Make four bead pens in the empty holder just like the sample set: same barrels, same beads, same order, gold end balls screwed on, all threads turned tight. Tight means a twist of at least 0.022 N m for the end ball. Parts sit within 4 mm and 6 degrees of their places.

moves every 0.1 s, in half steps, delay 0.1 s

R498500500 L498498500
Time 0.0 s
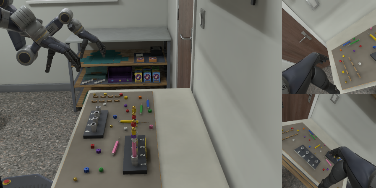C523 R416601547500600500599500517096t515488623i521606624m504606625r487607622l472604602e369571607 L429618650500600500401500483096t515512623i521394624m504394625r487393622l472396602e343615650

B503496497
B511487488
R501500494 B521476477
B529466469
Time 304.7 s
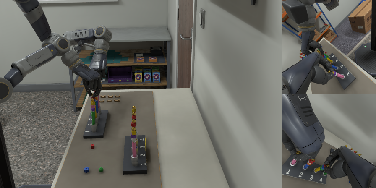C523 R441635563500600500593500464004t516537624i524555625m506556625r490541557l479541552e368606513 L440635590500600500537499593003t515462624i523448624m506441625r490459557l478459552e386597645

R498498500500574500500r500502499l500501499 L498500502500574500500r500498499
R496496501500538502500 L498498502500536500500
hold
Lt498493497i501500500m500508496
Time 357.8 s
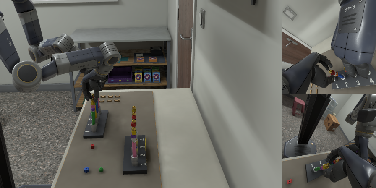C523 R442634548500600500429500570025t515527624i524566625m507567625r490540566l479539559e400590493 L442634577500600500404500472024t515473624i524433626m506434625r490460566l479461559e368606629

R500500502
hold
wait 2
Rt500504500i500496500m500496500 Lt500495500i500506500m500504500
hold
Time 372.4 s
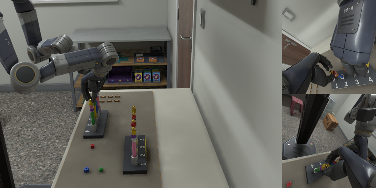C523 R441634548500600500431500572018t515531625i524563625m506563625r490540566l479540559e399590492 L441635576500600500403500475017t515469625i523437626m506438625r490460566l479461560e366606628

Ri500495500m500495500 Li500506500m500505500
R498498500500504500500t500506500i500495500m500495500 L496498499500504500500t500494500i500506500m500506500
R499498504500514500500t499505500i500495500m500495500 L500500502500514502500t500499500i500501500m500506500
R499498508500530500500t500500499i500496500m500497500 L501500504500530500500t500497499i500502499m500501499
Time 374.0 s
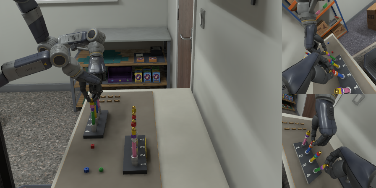C523 R441634548500600501593500537004t515538624i524556625m506557625r491540558l479540553e345606525 L441635577501600500512500599004t515462624i524443626m505445625r490459558l479460553e383600639

R498500502498592500500r499501499l500501499e478488543 L498498500502592502500
R498502502498592500500e495490546 L498498500500592500500r500499499l500499499
R496502501498590502500 L498500500500592500500
R496502501498590502500r500501499l500501499 L498500500500592500500
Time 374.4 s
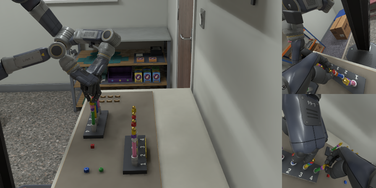C523 R441635548499600501595501468004t515537624i524556625m506557625r490541557l479541552e342603536 L441635577500600500574500567004t515463624i524443626m506444625r490458557l478458551e404589638

R498500500498564500500 L498498500500564500500r499499499
R498498502498526498500 L498498500500526500500
Rt502513496m500494497r500502499
hold
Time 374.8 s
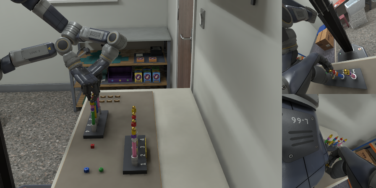C523 R441634549501600500582499442004t515537624i524556625m506557625r490542556l478541551e343599546 L441635577500600500590500543004t515463624i524443626m506444625r489457556l478458551e410584634

hold
hold
hold
R496500499 L498498500
hold
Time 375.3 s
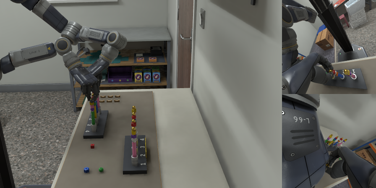C523 R441634549500600500582499443004t515537624i524556625m506557625r490543556l478542551e343600546 L441635577500600500590500543004t515463624i524443626m506444625r489457556l478458551e410584634

hold
R498500500500496500500t501512496 L498498500500496500500t499488496i499509497m500504499
R498500500500490500500t500505498i499497499m500497499 L498498500500490500500t500494498i499504498m500502499
R496500499502478500500t500499500i500501500m500501500 L498498500500476500500t500501500i500499500m500499500
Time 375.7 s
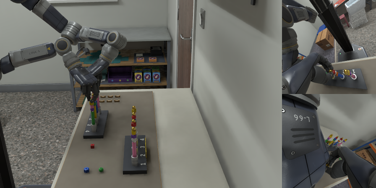C523 R441635548500600499583499444005t515537624i524556625m506557625r490543556l478542551e343600545 L441634577500600500589500545004t515463624i524443626m507444625r489457556l478458551e409585634

R496498499502460500500t500498500i500502500m500502500 L496498499500460500500t500502500i499498500m500498500
R496500497500436502500t500498500i500503500m500503500e497520430 L496500499500438500500t500503500i499497500m500497500
R498500498500420500500t500496500i500504500m500504500 L496500497500420500500t500503500i499496500m500496500
R498498500500412500500t500495500i500505500m500505500r500499502l500499502 L498498498500412500500t500505500i500494500m500494500r500502502l500501501
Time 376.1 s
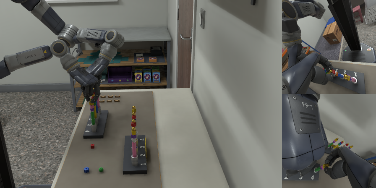C523 R440635548499600500598501479010t515535624i524559625m506559625r490543556l478542551e342604531 L441635577500600500566500575010t515466625i523440626m506441625r489457556l478458551e398592639

R498496500500410500500t500496500i500503500m500503500r500498506l500499503 L498498500500410498500i500497500m500496500r500502506l501502505
R500496500502410498500i500502500r500498504l501497504 L498500502500412498500r500500505l500501504
R500498500502410498500r500497504l501499505 L498500500500412500500t500501500r500500503l501502504
R498500498500410500500r500498504l500500503 L498498498500410500500r500500502l501501504
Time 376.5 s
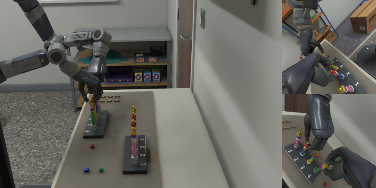C523 R441634549500600500589500546018t515530624i524563625m506563625r490541560l479539555e347606521 L440635577500600500504500600019t515470625i523436626m506437625r490459561l478460555e377603637

R496500497500410502500l500500503 L498498498500410500500r500500502l501501504
R496502497502410502500e586496410 L498500500500412500500r500500502
R496502497502410502500r500500502l500500502 L498500500502412500500r500500502
R494502497500410502500 L498500500502412500500r500500502l500500501
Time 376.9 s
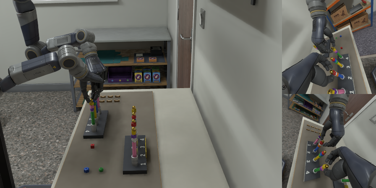C523 R441634549501600500540500592018t515530624i524563625m506563625r490539564l478539558e366605503 L441634577499600500439500579019t515470625i523436626m506437625r490459563l479461559e358607626

R496502499500410502500r500501501 L496500497502412498500
R496502499500414502500r500501501l501500501 L496500499502414498500r500500501
R496500499500416502500 L496500499500416500500r500501501
R498500500500414502500 L496502499500416500500
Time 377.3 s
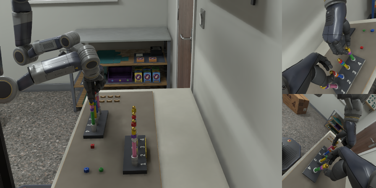C523 R441634548500600500473500596018t515530624i524563625m506563625r490540566l479539560e387597492 L440634576500600500403500524019t515470625i523436626m506437625r490459565l478461559e353607624

R498500500500416500500 L498502500502416500500
R498500500500446500500 L500500500502442500500
R498500500500480500500 L500498500
L496498501502496500500
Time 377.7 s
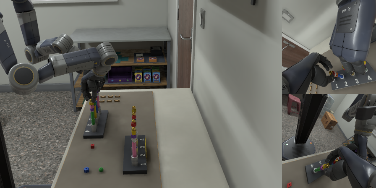C523 R441635548500600500431500572018t515530624i524563625m506563625r490540566l479539560e398591492 L441635576500600500403500475019t515470625i523436626m506437625r490460566l478461560e366606628

hold
hold
hold
Rt500504500i500496500m500496500 L498500500t500494500i500507500m500505500
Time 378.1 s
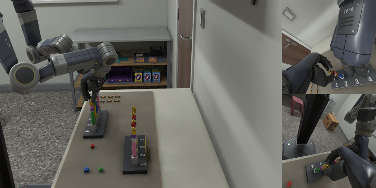C523 R440634548500600500430500572018t515530624i524563625m506563625r490540566l479539560e398591492 L440634576500600500403500474019t515470625i523436626m506437625r490460566l478461560e366606628

R500500500 L494500501
Rt500504500i500496500m500495500 Lt500494500i500507499m500505500
R498498500500504500500t500504500i500495500m500495500 L496498499498504500500t500494500i500507499m500505500
R498498502500516500500t500504500m500495500e491502492 L500498500498516500500t500499500i500507500m500501500
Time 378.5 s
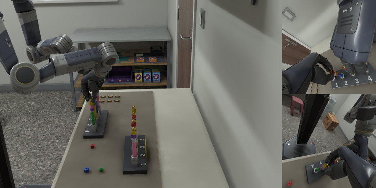C523 R441635548500600500431500572010t515534624i524559625m506559625r490540566l479539560e398591492 L440634576500600500403500475009t515466625i523443626m507441626r490460566l478461560e365606627

R498498502500530500500t500499500i500495500m500500499 L504500501500530500500t500495498i500502499m500502499
R496500501500552500500i500495500m500501500 L502502500500554500500t501489496i499503498m499504498r500500498l501499498
R496500501500574500500t500507498i499498499m500497498l500500499 L498500502500574500500t501487495m499505497r500500497
R496498499500584500500t501513496i499498498m500494498r500500497l500500497 L496498501500582498500t501488496i499504498m499506497l501500497
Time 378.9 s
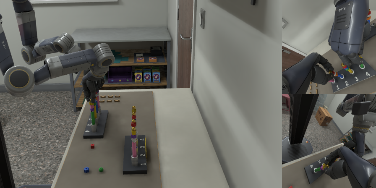C523 R441635548500600500456500590009t515533625i524554626m506558625r490540566l479539560e387596492 L441635576499600500400499506005t515464624i524445625m506442625r490460565l479461559e354607625

R498498500500586500500t501518495i498497498m499492497 L498498502498586498500t501487496i499505498m500507497r500500497l501500497
R500500502500588500500t501515495m499492497 L500498502498590498500m500508497r500500497
R500500502500590500500i499495498m499491496r500500497l501500498 L502500502500592498500l500500498
R500500502498590500500t501512496i499494498l501501498 L500500502500592500500r500499497l500500498
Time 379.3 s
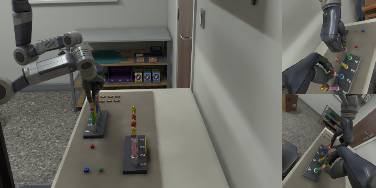C523 R441635548499600501522500597005t516537624i523556625m506558626r491540563l479539557e366605502 L440635576500600500425500566004t516462624i524446625m506442625r490460561l479460555e357607625

R498500502498590500500r500500497l501500498 L498498502500592500500m500508496l500500498
R498498502498592500500r500500497l500500498 L498498502500594500500
R498500502498592500500 L498500502500594502500t499488496r500499497l500499498e606470554
R498500500498590500500r499500497l500500498e441488566 L498500502500592502500
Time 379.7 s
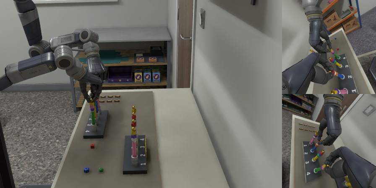C523 R441635548499600501580500560004t516537624i524555625m506557625r491540560l479540554e348606521 L441634576501600500486500599004t516462624i524446625m506442625r490459559l479460553e377603636

R496500499498590500500 L498500502502592500500
R498500502498590500500r499501498l500501498 L498500500502592500500
R496502501498590500500e498496532 L498500500500592502500r500499499l500499499
R496502499498592500500e507488560 L498498500500592502500
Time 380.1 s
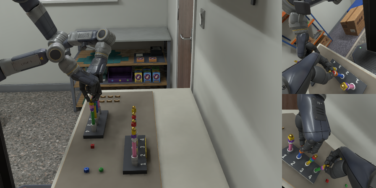C523 R441635548499600501600501494004t516537624i524555625m506557625r490540557l479540552e342604531 L441635577500600500554499584004t516463624i524446625m506442625r490458557l478459552e398593638

R496502499498592500500t500513495r500502499l500501499 L498498500500592500500
R498498502498564500500 L498498500500564500500
R498498502498526500500 L498498500500526500500
hold
